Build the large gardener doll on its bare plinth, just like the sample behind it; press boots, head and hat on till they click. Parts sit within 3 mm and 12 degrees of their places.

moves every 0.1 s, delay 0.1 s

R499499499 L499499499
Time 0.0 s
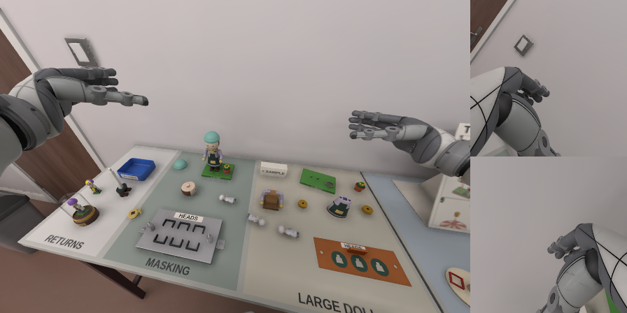C538 R573543338414508551551512585104t509490633i525612635m507613635r489613631e651588241 L448521331561517577577512437104t509510633i525388635m507387635r489387631e375487229

B498502498
B492508494
B484516488
B477525482
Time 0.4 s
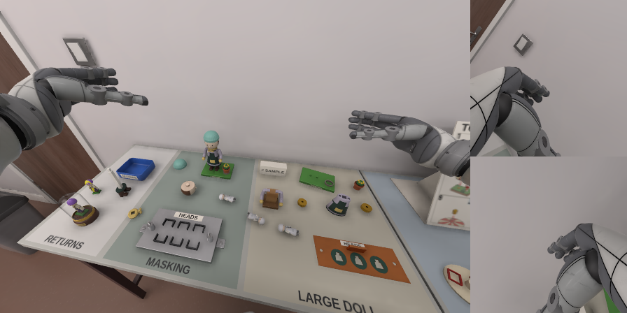C538 R573543337414508551551512585104t509490633i525612635m507613635r489613631e651588241 L448521331561518577577512437104t509510633i525388635m507387635r489387631e374487228

B470533477
B464540472
B459544468
B456548465
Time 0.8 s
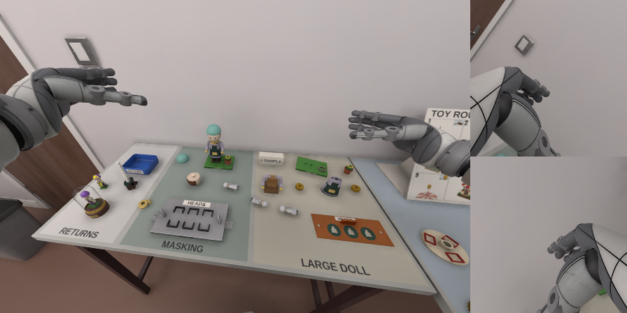C538 R572543337414508551551512585104t509490633i525612635m507613635r489613631e652588245 L448521330561517577577512437104t509510633i525388635m507387635r489387631e376487229

B454551464
B453553463
L498500499 B453552463
R499499499 B455549465
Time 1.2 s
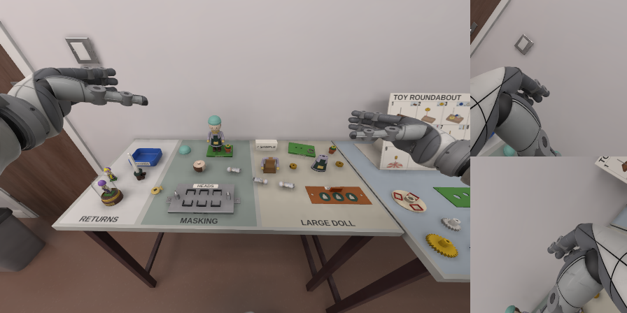C538 R573543338414508551551512585104t509490633i525612635m507613635r489613631e653588246 L448521331561517577577512437104t509510633i525388635m507387635r489387631e376487230

B458546467
B463541471
B468534475
B475526481
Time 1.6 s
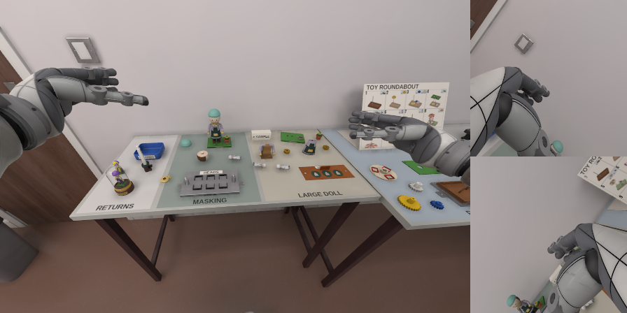C538 R573543338414508551551512585104t509490633i525612635m507613635r489613631e652588245 L448521331561517577577512437104t509510633i525388635m507387635r489387631e376487230

B482519486
B490510493
hold
hold
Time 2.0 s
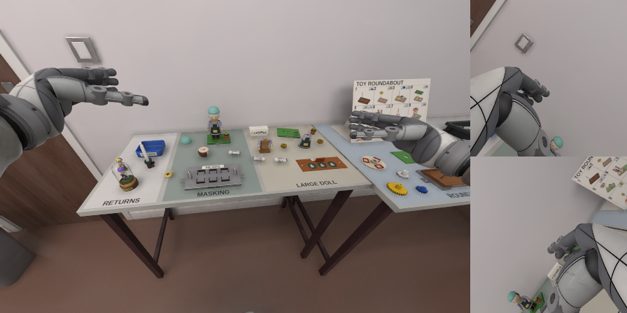C538 R573543338414508551551512585104t509490633i525612635m507613635r489613631e652588242 L448521331561517577577512437104t509510633i525388635m507387635r489387631e375487230

hold
hold
hold
hold
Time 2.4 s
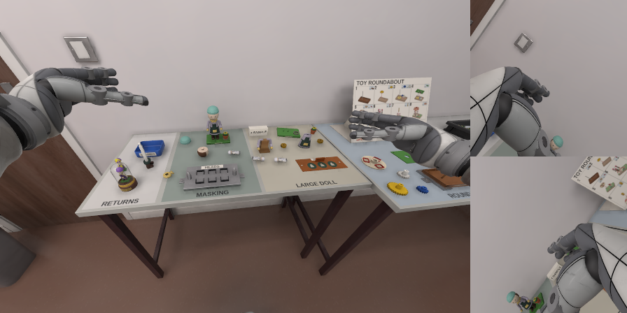C538 R573543338414508551551512585104t509490633i525612635m507613635r489613631e651588241 L448521331561517577577512437104t509510633i525388635m507387635r489387631e374487228

Ri499500500m500493500r500498500
Ri496500500m499472494r499479500
Ri493500500m499446474r499445485
Ri493500499m500444451r500437458
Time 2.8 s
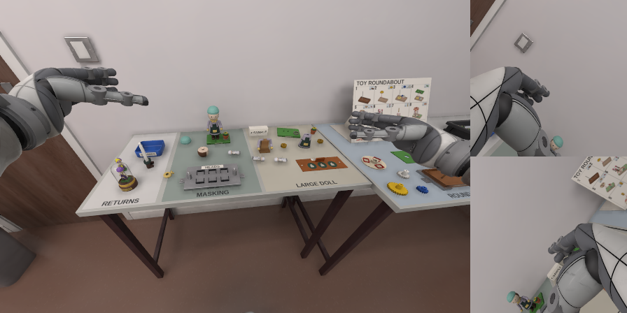C538 R573543338414508551551512585097t509490633i522612635m506594633r488600632e651588241 L448521331561517577577512437104t509510633i525388635m507387635r489387631e374487228

Rm501465457r501454444
Rm501488475r502483456
Rm501497492
Rm500499494r501500493
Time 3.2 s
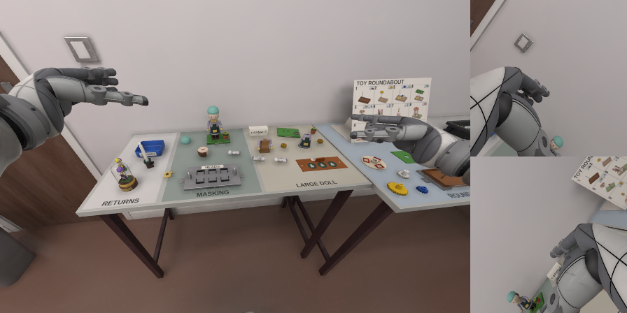C538 R573543338414508551551512585072t509490633i517608636m507548586r489543575e651588241 L448521331561517577577512437104t509510633i525388635m507387635r489387631e375487229

R497500500t500504501i499501500
R487504504499498498500t501507501i499498500r500500499
R474508508499495496500t502510501i500494500
R462512512498493494500t502510500i500491500
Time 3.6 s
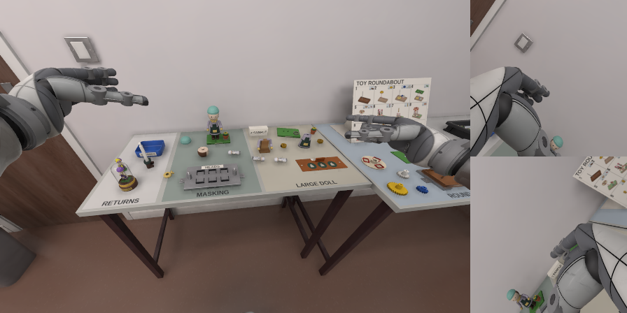C538 R569544339413510549550512586065t509495634i516606636m507547581r490543572e651587243 L448521331561517577577512437104t509510633i525388635m507387635r489387631e374487229

R455514514498492493500t501509500i500490500
R452515515497492492500t502509500i500490500
R451516515498492492500t502510500i500490500
R451516515498491492500t502510500i500490500
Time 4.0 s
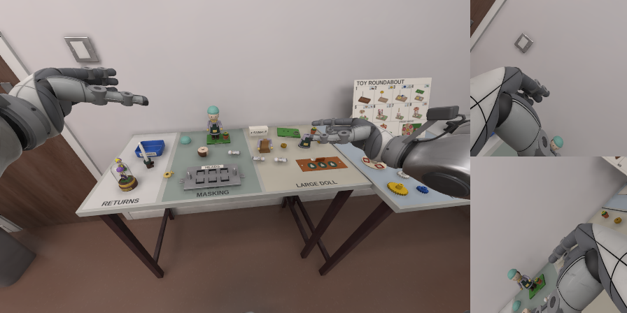C538 R551551344410520539541510591047t511507634i516594636m507547581r489543572e653576258 L448521331561517577577512437104t509510633i525388635m507387635r489387631e375487228

R451516516498491492500t502509500i500490500
R451516517498491491500t502509500i500490500
R450516516498491492500t501509500i500489500
R450516516499491492500t501508500i500494500
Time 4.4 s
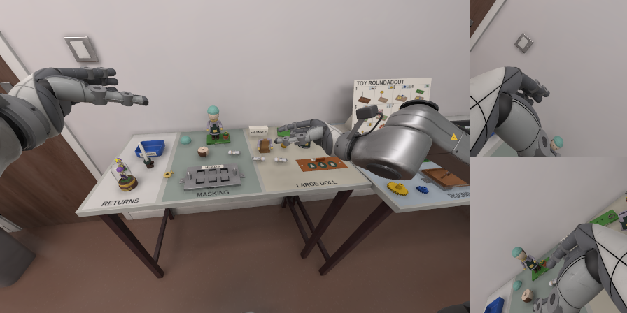C538 R531559351409531527530508595030t513518634i516582636m507547581r489543572e648568282 L448521331561517577577512437104t509510633i525388635m507387635r489387631e375487228

R449516515499491491500t500499500i500497499
R449516515500491491500t500506499i501489498m500500498r500500499
R449516516500491492500t500499500i500498500m500500499r500501500
R449516516500491492500t501504500r499500500
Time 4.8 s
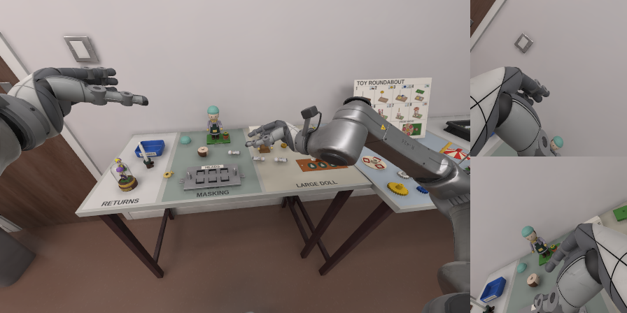C538 R511566357410541515519506598020t514524634i517572635m507547580r489543571e632574305 L448521331561517577577512437104t509510633i525388635m507387635r489387631e375487228

R449516516500491491500t500507499i500497499r500500499
R449516516500491492500t500502500i499502500m500500501r500499500
R449516516500491492500
R449516516501491492500r500500501
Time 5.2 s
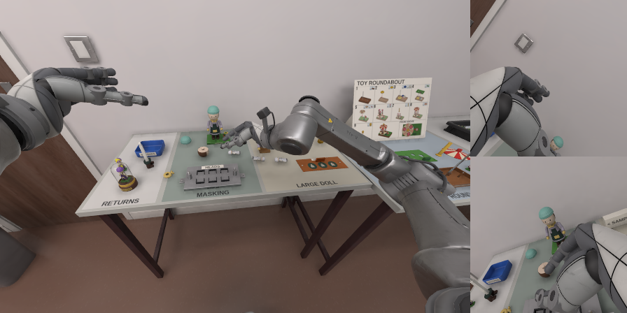C538 R490574363414551503507505600016t515528634i517573635m507547580r489543571e615577321 L448521330561517577577512437104t509510633i525388635m507387635r489387631e375487228

R450516516502491492500i500501500
R450516516502491492500e451502523
R449516515502491492500
R449517515502491492500
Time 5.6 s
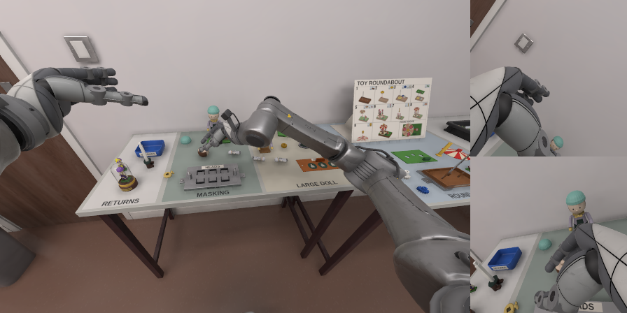C538 R470581370421561493494503600019t515526634i516575635m507547580r489543572e596577331 L448521330561517577577512437104t509510633i525388635m507387635r489387631e375487228

R449517516502491493500
R449516516502491493500
R449516516503491493500
R450516515503491493500
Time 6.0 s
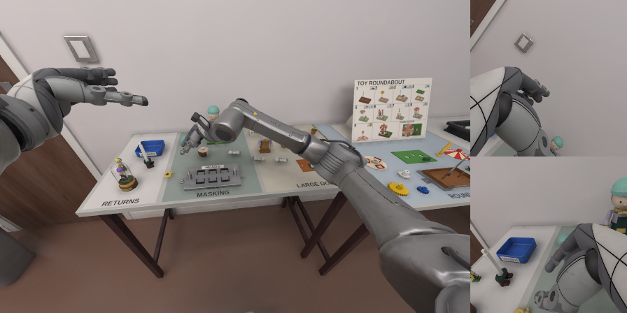C538 R450589376430569485481502598019t515526634i516575635m507547580r489543572e575575338 L448521330561517577577512437104t509510633i525388635m507387635r489387631e375487228

R451516515503491493500
R456514513503493494500e447499500
R462512510503494495500e453498498
R470509508502495496500e462498496
